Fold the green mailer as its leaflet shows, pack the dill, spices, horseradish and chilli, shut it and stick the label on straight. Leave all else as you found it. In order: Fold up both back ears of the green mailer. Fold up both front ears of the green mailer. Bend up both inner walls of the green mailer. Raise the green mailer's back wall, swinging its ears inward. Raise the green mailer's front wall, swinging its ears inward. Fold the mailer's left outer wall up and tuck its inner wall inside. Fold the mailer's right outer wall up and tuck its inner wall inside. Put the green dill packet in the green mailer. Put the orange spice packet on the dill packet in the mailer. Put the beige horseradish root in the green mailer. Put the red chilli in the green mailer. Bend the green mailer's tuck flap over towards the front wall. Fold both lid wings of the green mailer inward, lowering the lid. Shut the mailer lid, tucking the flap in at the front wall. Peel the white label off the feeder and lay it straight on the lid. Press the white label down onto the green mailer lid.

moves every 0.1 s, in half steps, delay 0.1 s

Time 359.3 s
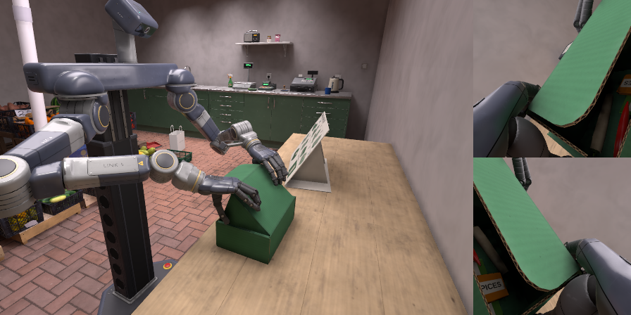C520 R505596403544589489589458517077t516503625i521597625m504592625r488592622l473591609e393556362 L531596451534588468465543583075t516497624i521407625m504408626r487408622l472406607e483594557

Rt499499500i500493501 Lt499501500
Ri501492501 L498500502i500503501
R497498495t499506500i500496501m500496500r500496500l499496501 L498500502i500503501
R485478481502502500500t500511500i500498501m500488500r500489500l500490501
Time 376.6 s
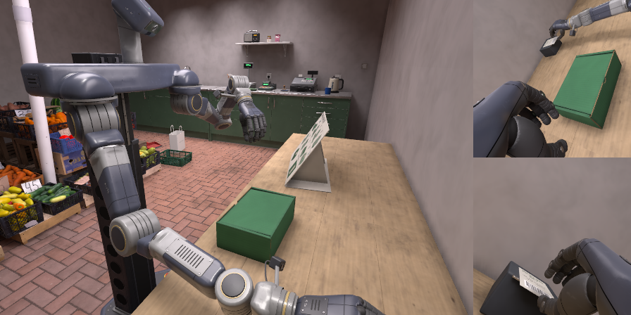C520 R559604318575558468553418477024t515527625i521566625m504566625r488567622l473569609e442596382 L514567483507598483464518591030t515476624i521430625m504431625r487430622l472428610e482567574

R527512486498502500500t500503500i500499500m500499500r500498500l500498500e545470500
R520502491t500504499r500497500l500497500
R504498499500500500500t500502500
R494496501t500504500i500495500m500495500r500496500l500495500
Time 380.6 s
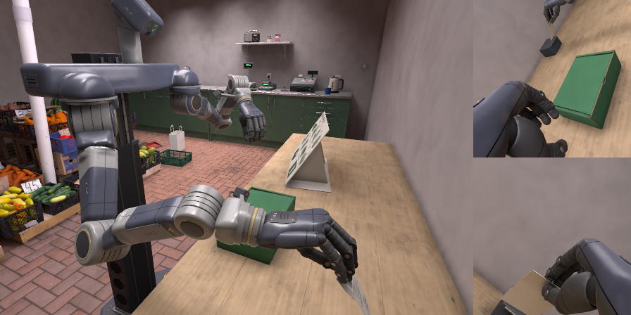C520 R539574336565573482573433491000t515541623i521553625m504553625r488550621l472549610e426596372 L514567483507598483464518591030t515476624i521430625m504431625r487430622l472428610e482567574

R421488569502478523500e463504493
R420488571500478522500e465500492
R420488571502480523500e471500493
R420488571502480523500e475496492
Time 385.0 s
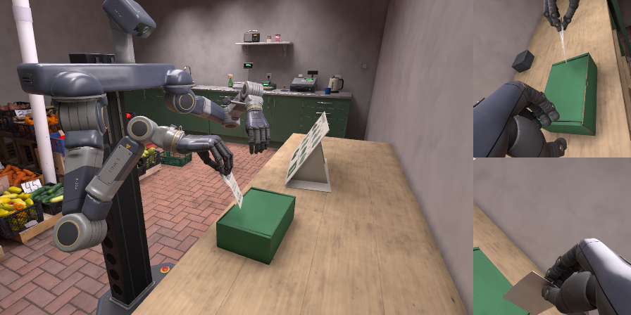C520 R499569415560578487578438493000t515541624i521552625m504553625r488550621l472549610e405604393 L518575473500599488492512599026t515473624i521433626m504433625r487432622l472430610e496565568

R567508534497524471500e525520551 L522514469504514501500
R569510535497524471500e531512540 L522516469504514501500
R567510532499524471500e539504529 L522514467502514500500
R556518526498520475500e530502524 L522514467502514498500
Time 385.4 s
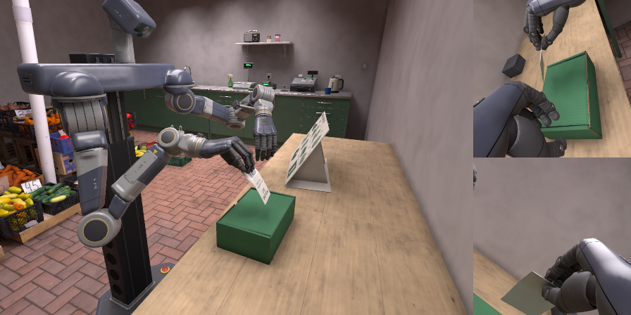C520 R515571422572565474562424481000t515541624i521552625m504553625r488550621l472549610e413606402 L524579466498600490503510599026t515473624i521433626m504433625r487432622l472430610e502564561

R543532520498516479500e515504521 L522514469502512498500
R523548510e486510522 L522514469502512500500
R501558504e461516526 L520514467504514501500
R486552501500502498500 L520514467504514501500
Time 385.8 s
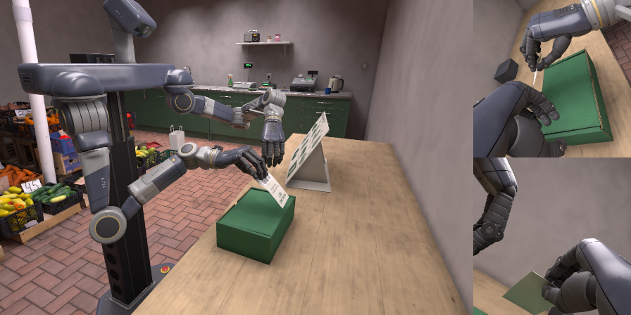C520 R522581425575558468553418478000t515541624i521552625m504553625r488550621l472549610e410609407 L529582459496600493513507599026t515473624i521433626m504433625r487432622l472430610e508562552

R477540506 L522514467502514500500
R472534509 L522514469502512500500
R470534511 L522514469502512500500
R472534511 L522514469502514500500
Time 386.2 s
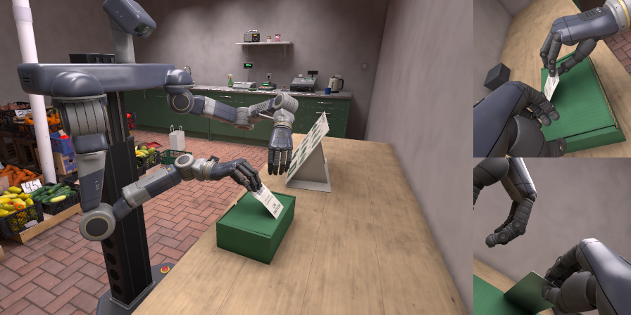C520 R517589427575557467553418477000t515541624i521552625m504553625r488550621l472549610e401612415 L534586453495600495522506597026t515473624i521433626m504433625r487432622l472430610e511561545

R474534510 L522512469504514501500
R479540506 L522514469504514499500
R482542507 L522514469502512498500
R489526504 L512508480e509486471
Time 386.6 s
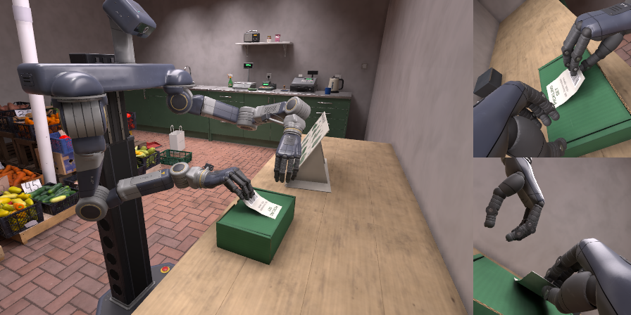C520 R512598429575557467553418478000t515541624i521552625m504553625r488550621l472549610e384610441 L540589446494600499533503594026t515473624i521433626m504433625r487432622l472430610e515558532

R496510499 L501500492500502500500
L498498502
hold
hold
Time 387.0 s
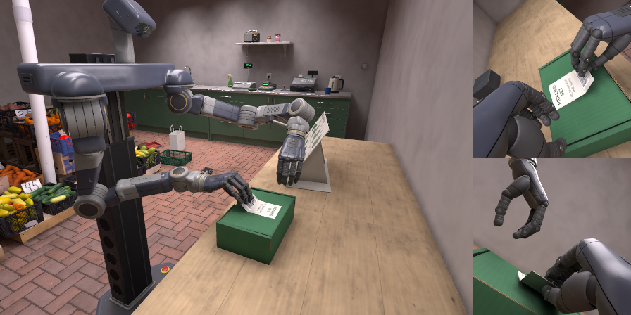C520 R512600429575557467553418477000t515541624i521552625m504553625r488550621l472549610e383610441 L541590445494600499534503594026t515473624i521433626m504433625r487432622l472430610e516557531

hold
R496498497 L498500498
L500500498
hold
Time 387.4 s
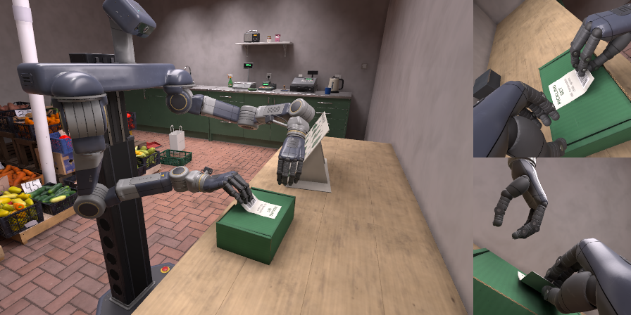C520 R512600429575557467553418477000t515541624i521552625m504553625r488550621l472549610e383610442 L541590445494600499534503594026t515473624i521433626m504433625r487432622l472430610e516557531

hold
hold
R496500499500502500500 L482508464
R496500499500504500500 L468516429
R496500499500504500500 L460520416
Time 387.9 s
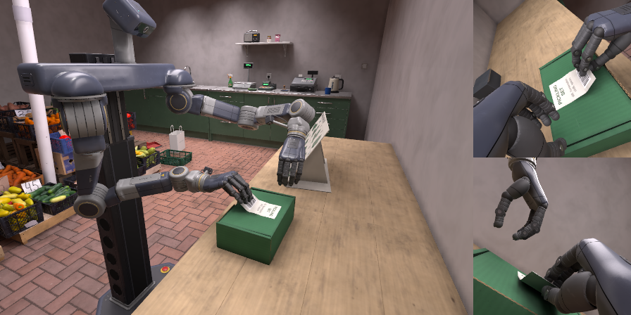C520 R511600429575558467553418477000t515541624i521552625m504553625r488550621l472549610e383610441 L539591440494600499534503594026t515474624i521433626m504433625r487432622l472430610e516558526

R496498499500504498500e504500501 L462520418e500498443
R496498501 L468520431500500498500
R496498501500502500500 L475518447
L482524466
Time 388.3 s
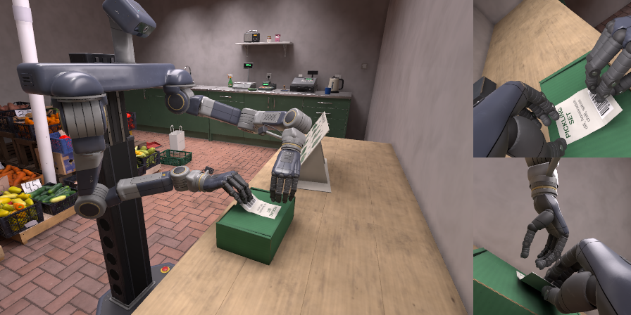C520 R511600429574557465552418475000t515541624i521552625m504553625r488550621l472549610e383610442 L532596423494600500535502594026t515474624i521433626m504433625r487432622l472430610e516558514

L491530484
L497532495
Rt501505499i500496499m500498500 L496528499
R498498500t500502500i500499500m500499500 L496516499
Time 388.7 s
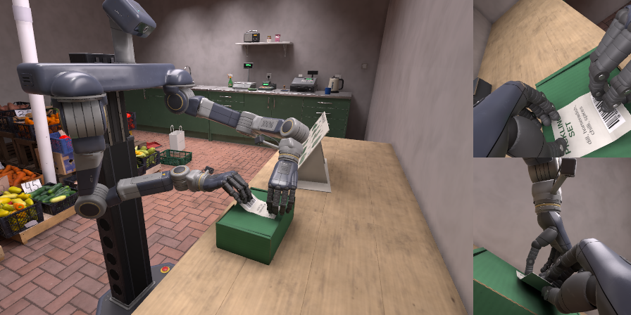C520 R511600429574557465552418475000t515541624i521552625m504553625r488550621l472549610e384610441 L531602419494600499534502594026t515474624i521433626m504433625r487432622l472430610e515561513

R500498500t500499500i500501500m500501500r500501500l500501500
R502496498t500498499i500502499m500502499r500503500l500503500 Lt500500501m500499500
R502496498t500497499i500503499m500504499r500504500l500504500
R503494496t500495500i500505500m500505500r500505500l500505500
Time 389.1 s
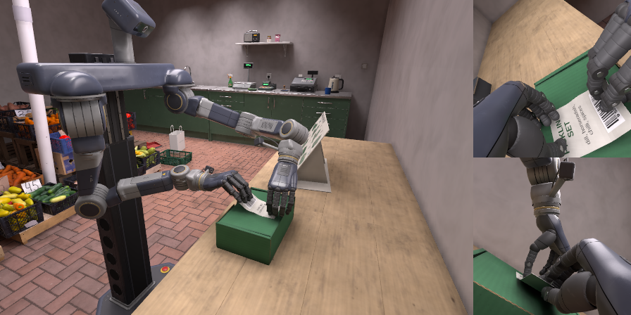C520 R511599429574557465552418475000t514540624i521553625m504554625r488551621l472550609e384610441 L531602419495600499534502594026t515474624i521433626m504434625r487432622l472430610e514561512

R500492498t501491501i500508501m500507501r500509500l500512500
R487490504t501491501r500509500
R474490512t501493500 Lt500499501
R467488516l500504500
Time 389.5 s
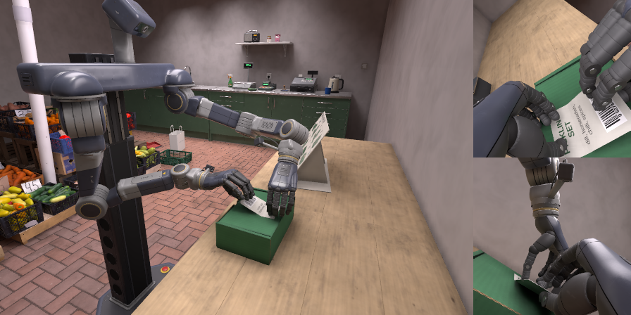C520 R511598429574557465552418475015t516531625i521561625m503561625r488560621l472561610e384610441 L531602419495600500534502594025t516473624i521433626m504433625r487432622l472430610e514561512

R464486518 Lt498503501
R464488518 Lt496506501
R469490515t499501500 L499512504t496507501
R482494507 Lt496508501
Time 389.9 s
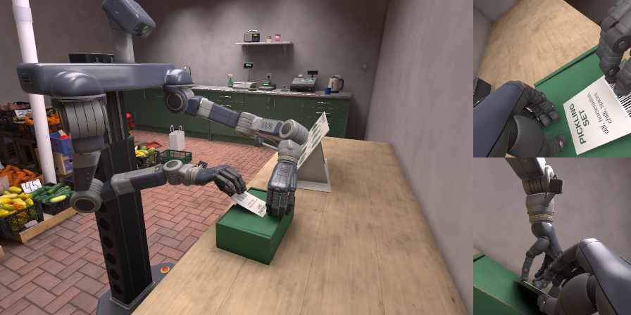C520 R504595433574557465552418475019t516528624i521562626m503562626r488563621l472565610e377607446 L530602419495600499534503594021t517469624i521433626m504433625r487432622l472430610e514561512

Rt499502500
Rt499502500 Lt496509501m500499501
Rt499502500 Lt496510501
Lt496511501
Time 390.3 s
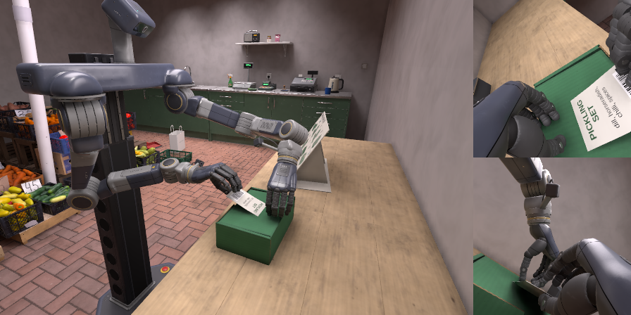C520 R502595434574557465552418475017t515530624i521562626m503562626r488563621l472565610e375606448 L530602419495600499534503594022t516470624i521433626m504433625r487432622l472430610e514561512

Rt500502500
R502500502 Lt496510502
Lt497510502m499498502
hold
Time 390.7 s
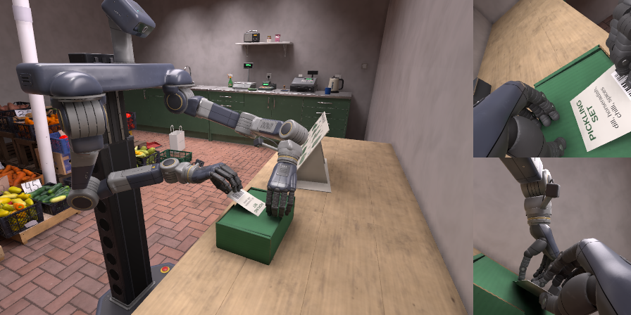C520 R502595434574557465552418475016t514531624i521562626m503562626r488563621l472565610e375606447 L530602419495600499534503594025t515473624i521433626m504434625r487432622l472430610e514561512

R500502502 Lm499497501
Lt497510501m500497501
Rt501499500 Lm500496501
hold
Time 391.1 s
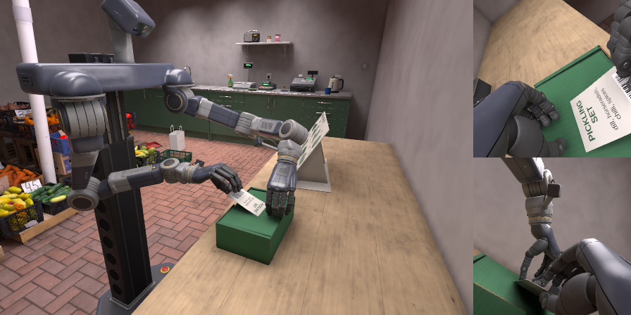C520 R502595434574557465552418475015t514532624i521562626m503562626r488563621l472565610e375606447 L530602419495600499534503594025t515473624i521433626m504434625r487432622l472430610e514561512

Rt500505500i500494500m501494500r500496500l500494500 L503500507
Rt500505500 L504476511t497511501
Rt500505500i500494500m500494500r500495500l501494500 L507458519e509478516
Rt500505500i500494500m500494500r500495500l501494500 L510454536t502495500m500501500
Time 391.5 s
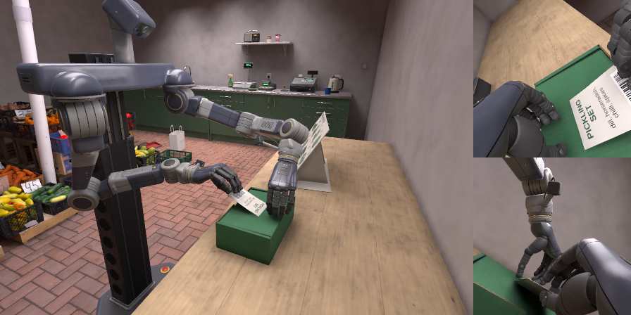C520 R503595434574557465552418475006t515535624i521557626m504557626r488559621l472560610e375606447 L531599420494600499534503594036t512482625i521433626m504430626r487432622l472430610e515559514

Rt500504500i500494500m500494500r500495500l500494500 L516464558t503492499m500502499
Rt500504500r500495500 L526472574t503492499
R505500497t500501500i500497499m500499499r500493500l500495499 L530480583e502494557
R516502491t500506498i500496498m500499499r500493500l500495500 L532482585
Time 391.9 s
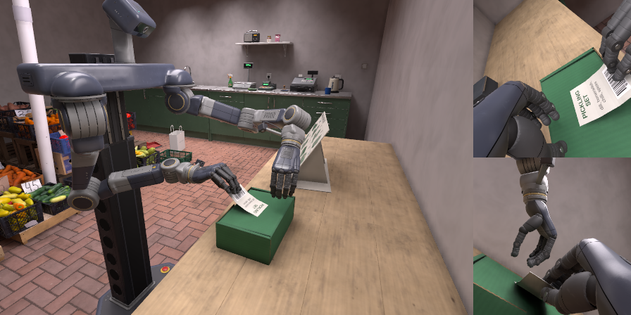C520 R502595434574557465552418475000t515539625i521552626m504552626r488553622l472554610e375606447 L536592434495600499534503594028t515475624i521433626m504432625r487432622l472430610e516558526

R521506487t501509496i500495497m500498498e524510492 L523484565t500499500
R518508489i499495498m500497498e524508492 L509492528
R516508489t501509497i499494498m500496498 L499498504
R514512488t501508498
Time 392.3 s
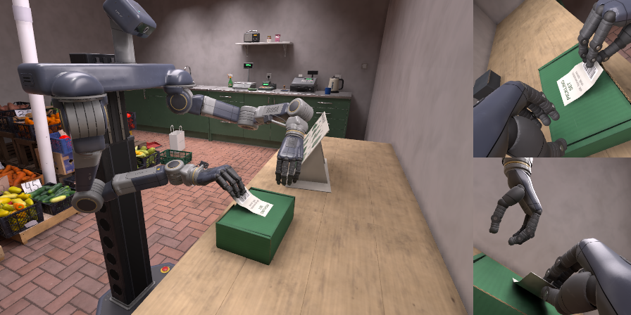C520 R507596432574557465552418475000t515540624i521552625m504552625r488547622l472549610e380608445 L540589445494600499534503594027t515474624i521433626m504432625r487432622l472430610e516557531

R512514490
R511514494
R509512495t501509497
hold
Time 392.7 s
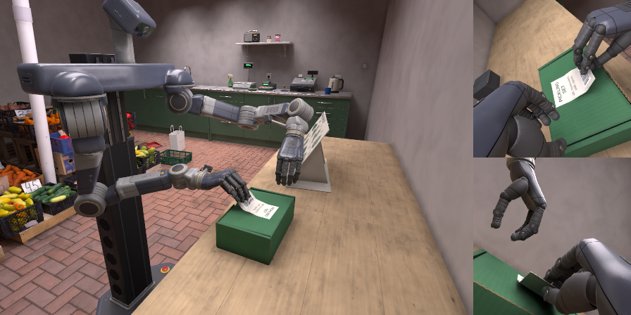C520 R510599430574557465552418475000t515540624i521551625m504551625r488547622l472549610e383610442 L540590445494600499535503594027t515474624i521433626m504432625r487432622l472430610e516557531

hold
hold
hold
hold
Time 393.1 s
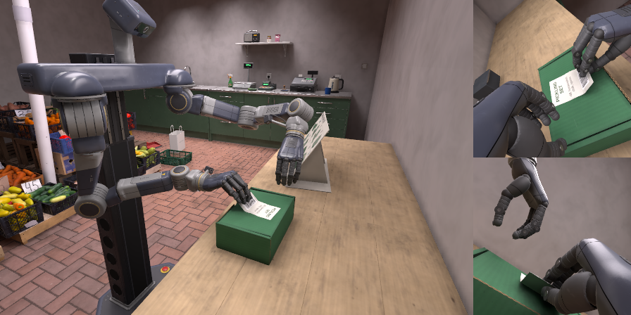C520 R511600430574557465552418475000t515540624i521551626m504551625r488547622l472549610e383610442 L540590445494600499534503594027t515474624i521433626m504432625r487432622l472430610e516557531

R496500499
R494500499
hold
hold
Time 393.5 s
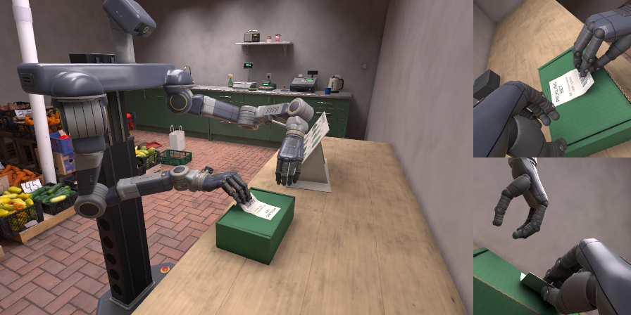C520 R511600430574557465552418475000t515540624i521551626m504551625r488547622l472549610e383610442 L540590445494600499534503594027t515474624i521433626m504432625r487432622l472430610e516557531

hold
R498498498500494500500
R497498495500490500500m500498499
R495500495500488500500
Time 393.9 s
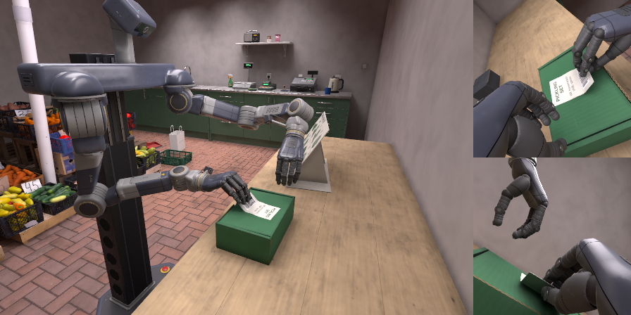C520 R511600430574557466552418476000t515540624i521551626m504551625r488547622l472549610e382609442 L540590445494600499534503594027t515474624i521433626m504432625r487432622l472430610e516557531

R497500495500488500500
hold
hold
hold
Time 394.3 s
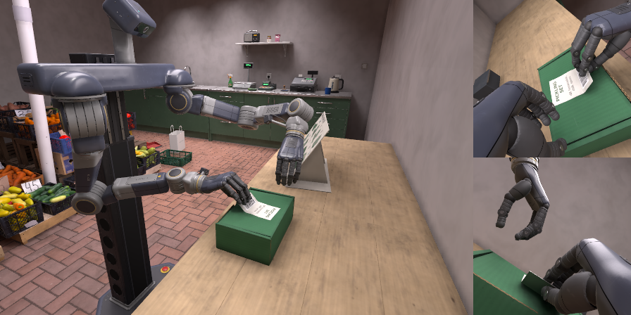C520 R510600429577558472554418480000t515540624i521552626m504551625r488547622l472549610e380608444 L540590445494600499534503594027t515474624i521433626m504432625r487432622l472430610e516557531

R501490496
R505482495
R507480495
R507482495
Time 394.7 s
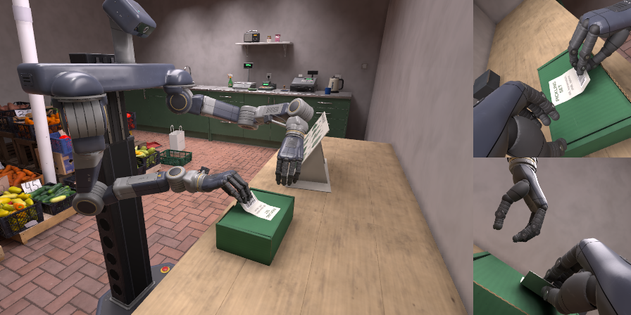C520 R511597429577558471554418480000t515540624i521552626m504551625r488547622l472549610e382609443 L540590445494600499534503594027t515474624i521433626m504432625r487432622l472430610e516557531

R502488498
hold
hold
hold
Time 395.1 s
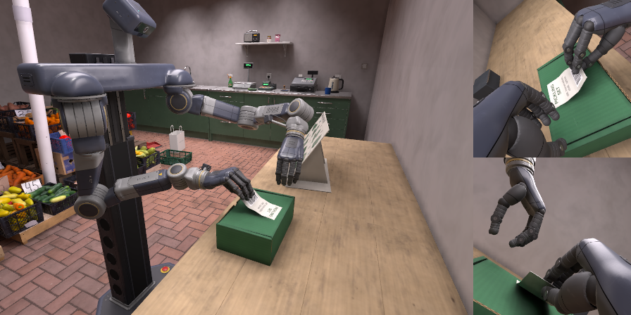C520 R512596428577558471554418480000t515540624i521552626m504551625r488547622l472549610e384610441 L540590445494600499534503594027t515474624i521433626m504432625r487432622l472430610e516557531

R494500497500496500500
R492500497500494500500
R490502498500494498500
R490506500
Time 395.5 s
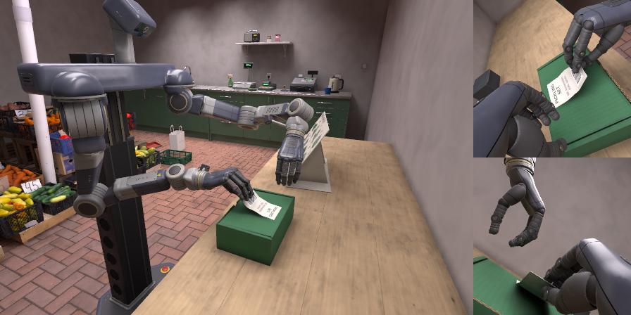C520 R512596428578557474555418482000t515540624i521552626m504551625r488547622l472549610e382609444 L540590445494600499534503594027t515474624i521433626m504432625r487432622l472430610e516557531

R489510502500498500500t500508497m501498500
R491512503e490492521
R494508501e495494515
hold
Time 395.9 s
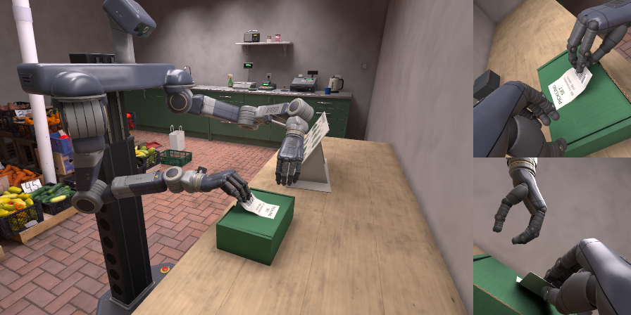C520 R510598428578557475555418483000t515540624i521552626m504552626r488547622l472549610e380608447 L540590445494600499534503594027t515474624i521433626m504432625r487432622l472430610e516557531

hold
hold
R502494500500504500500
R506490499500506500500
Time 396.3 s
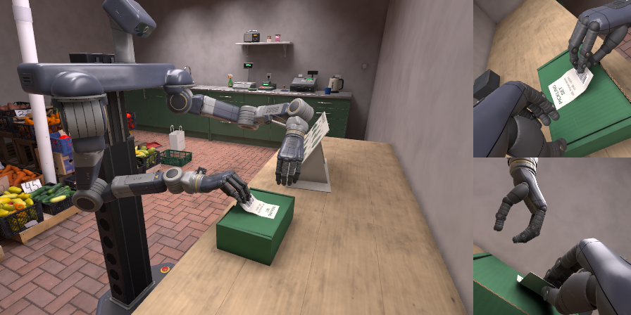C520 R510598428578557474555418482000t515540624i521552626m504552626r488547622l472549610e380608447 L540590445494600499534503594027t515474624i521433626m504432625r487432622l472430610e516557531

R509490497500508500500
R509492497500508500500
R500500500
R492506501
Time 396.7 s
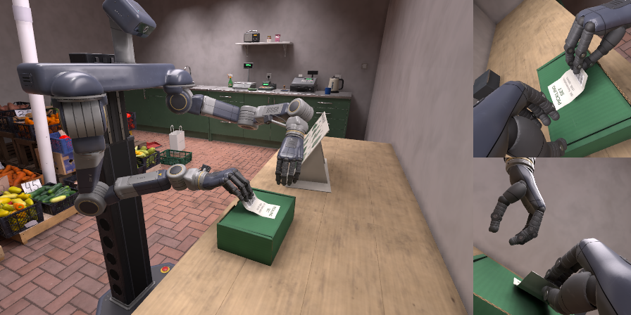C520 R512596428576558470554418479000t515540624i521552626m504552626r488547622l472549610e383609443 L540590445494600499534503594027t515474624i521433626m504432625r487432622l472430610e516557531

R489508504
R489506504
hold
R496502499
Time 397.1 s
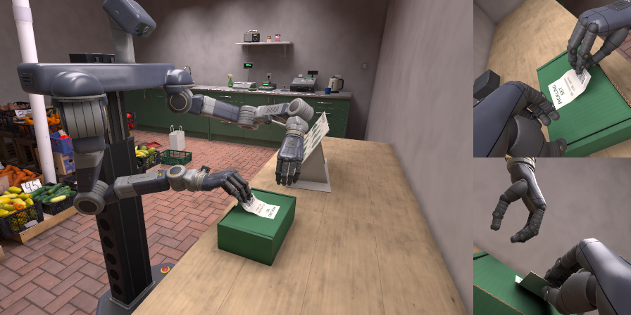C520 R511598429576558470554418479000t515540624i521551626m504552626r488547622l472549610e381608445 L540590445494600499534503594027t515474624i521433626m504432625r487432622l472430610e516557531

hold
hold
hold
hold
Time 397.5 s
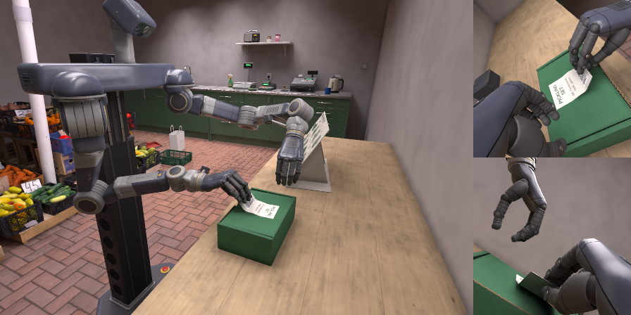C520 R511598429576558470554418479000t515540624i521551626m504552626r488547622l472549610e381608446 L540590445494600499534503594027t515474624i521433626m504432625r487432622l472430610e516557531

Rm500497498
R498498498
hold
hold
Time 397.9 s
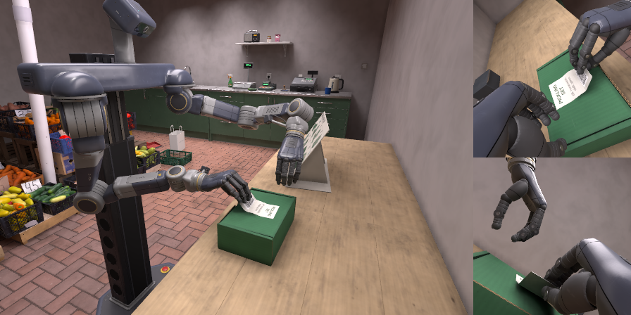C520 R511598429576558470554418479000t515540624i521552626m504552626r488547622l472549610e381608445 L540590445494600499534503594027t515474624i521433626m504432625r487432622l472430610e516557531

R496498499
hold
L487504483498500498500
L470512452497498493500
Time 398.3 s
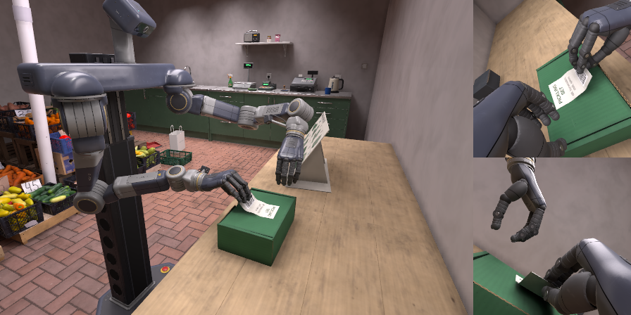C520 R511598429576558470554418479000t515540624i521551626m504552626r488547622l472549610e381608446 L540590444495600499534503594027t515474624i521433626m504432625r487432622l472430610e516558531

L456520429497498491500
L453522423498498489500e501506462
L457520431498498489500e500502465
L465518445497500491500e497508469
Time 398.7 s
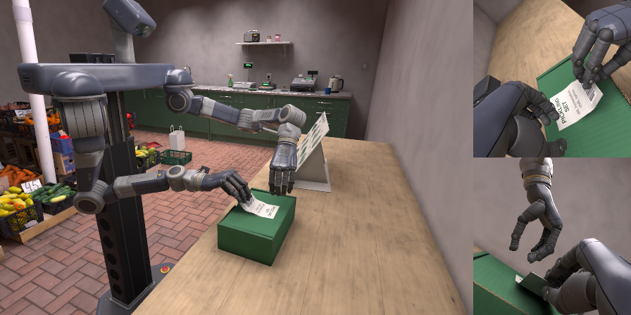C520 R510598428576558470554418479000t515540624i521551626m504552626r488547622l472549610e381608446 L532594429501600497533502594027t515474624i521433626m504432625r487432622l472430610e516559523

L474524463497500495500e498508477
L485530479e496514489
L494530491498500498500
L496530497
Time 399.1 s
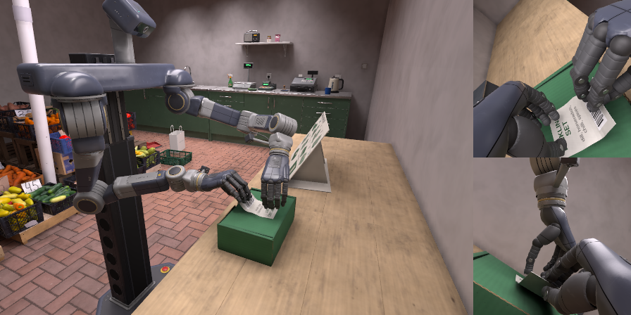C520 R510598428576558470554418479000t515540624i521551626m504552626r488547622l472549610e381609446 L528600422504600496533502594027t515474624i521433626m504432625r487432622l472430610e515562520

L496522499
hold
Rt500504499i500498499m500498499
R502498498t501500500i500501500m500500501
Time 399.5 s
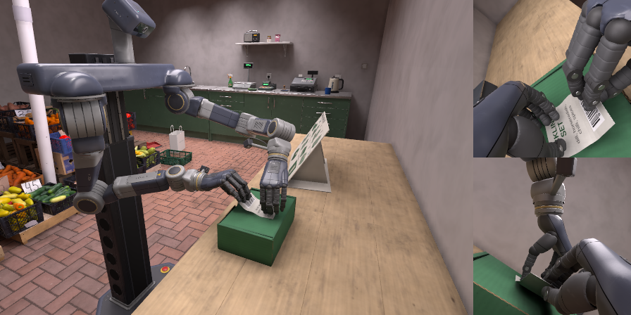C520 R510598429576557470554418479000t515540624i521551626m504552626r488547622l472549610e381609445 L527602422505600496533502594027t514474624i521433626m504432625r487432622l472430610e514563520

R502496498t500498500i500502500m500502500r500502500l500502500
R502494498t500497500i500503500m500503500r500503500l500503500 Lt501499500
R502494498t500496500i500504500m500504499r500505500l500504500
R502494498t500492500i500509500m500510500r500508500l500512500
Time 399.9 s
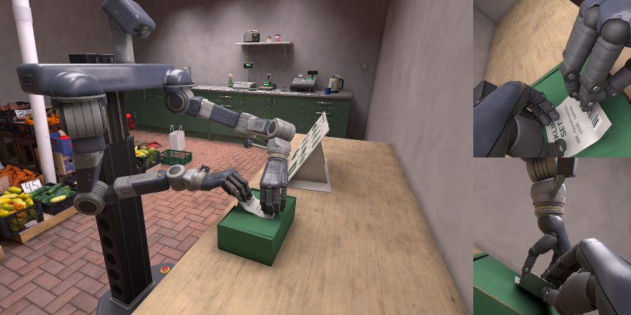C520 R511597428576558470554418479001t515538624i521554625m504554626r488549622l472551610e382609444 L527602421505600496533502594027t514474624i521433626m504432625r487432622l472430610e514563520

R494494501t500491500m500508500r500513500 Lt502499501
R481494507t501491500m500505500r500509500l500507500
R471492513r500506500l500505500 Lt502498501
R469492515t500502500
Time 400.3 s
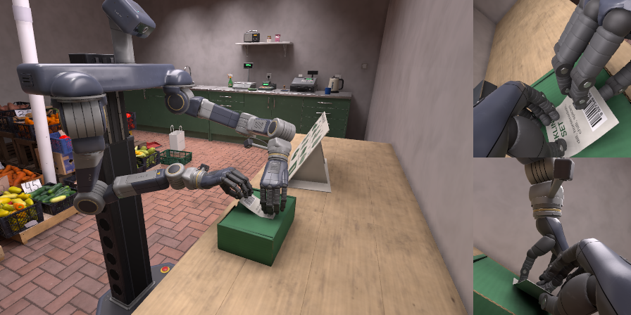C520 R509596429576558470554418479020t515528624i521562625m504562626r488561621l472562610e379607448 L527602421505600496533502594027t515474625i521433626m504432625r487432622l472430610e515563520

R469492513
R469492513 Lt502499500
R476496510t500502500
hold
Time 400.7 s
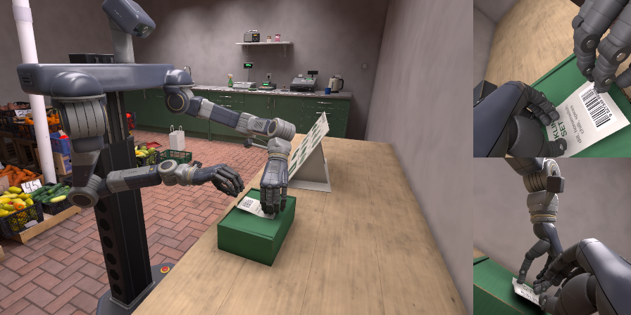C520 R503594432576557470554418480017t515530624i521562625m504562626r488563621l472565610e373605451 L527602421505600496533502594026t515474625i521433626m504432625r487432622l472430610e515563520

R498500500
Lt501499500
Lt501499499
hold
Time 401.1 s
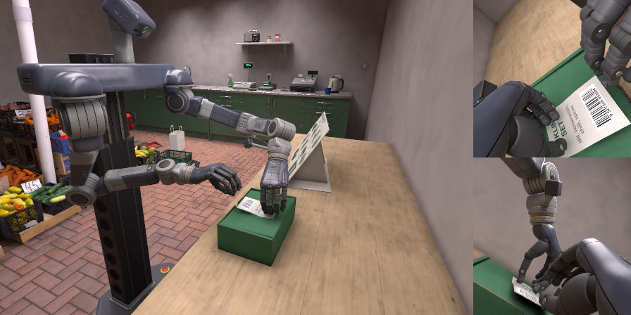C520 R501594433576558470554418479016t515531624i521562625m504562626r488563621l472565610e372604451 L527602421505600496533502594026t515474625i521433626m504432625r487432622l472430610e515563519

hold
R500500500
hold
Lt501499500
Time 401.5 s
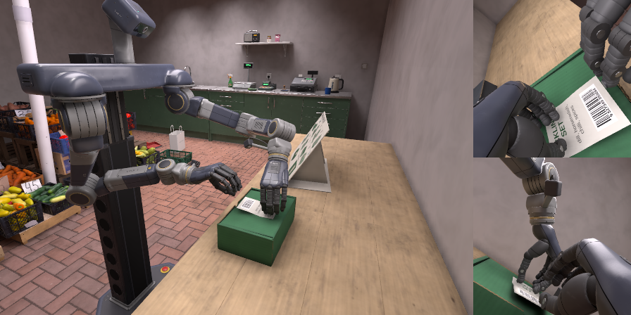C520 R502594433576558470554418479016t515531624i521562625m504562626r488563621l472565610e372604451 L527602421505600496533502594027t515474624i521433625m504432625r487432622l472430610e514563520

Lt501496499i500502499m501502499
Lt501491499i500505499m501503499
R496504501500502500500 Lt501489498i500506499
R483518513502506502500 Li500504499
R473536524503508505500e475486504 Lt500501501i500495501m500498501
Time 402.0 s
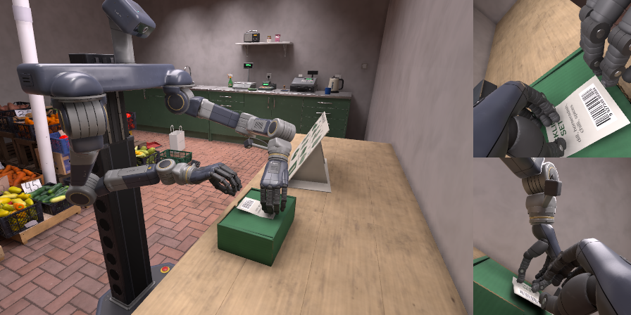C520 R501595434576558469554418479016t515531624i521562625m504562626r488563621l472565610e371604451 L528602422505600496533502594019t515471623i521438624m504435624r487432622l472430610e514563520

R472546521503508505500 Lt500506502i500493502
R479554517503508505500 Lt500507503i500492502
R492560509 Lt500508502i500493501
R504560499500502502500 Li500494501
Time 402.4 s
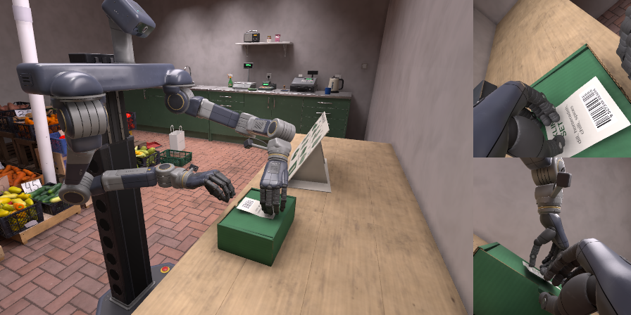C520 R496606438572561467555421474016t515531624i521562625m504562626r488563621l472565610e367603448 L527602421505600495533503594022t514470624i521434625m504433625r487432622l472430610e514563520

R507536495 Lt501508501
Lt501508501
Lt501509502
R498500502 Li500499500
